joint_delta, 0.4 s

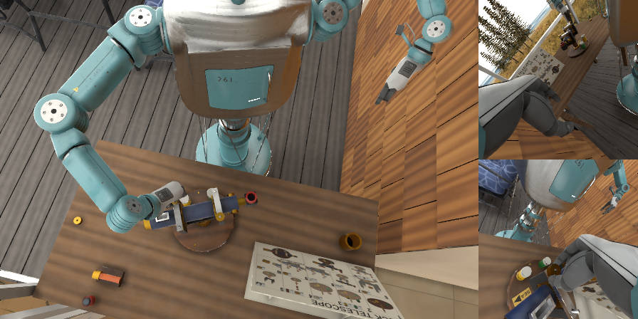R joints 88 47 -95 83 124 -81 -93, 433 -226 231, 0 -1 -100, -56 83 0, 9, tips 10 29 124, 17 63 125, 6 44 71. L joints 66 141 -84 129 138 -50 -73, 171 460 305, 0 0 -100, -77 64 0, 33, tips 15 -14 124, 15 -80 125, 6 -44 74. Torso joints 401. Base. Camera 646 -71 1122, -34 6 -94, 10 99 2

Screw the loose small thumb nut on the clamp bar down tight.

R495537506541492565590491t511536484i506464481m500500496 L500500500500500500500501t500500500i500500500m500500500 B500500500
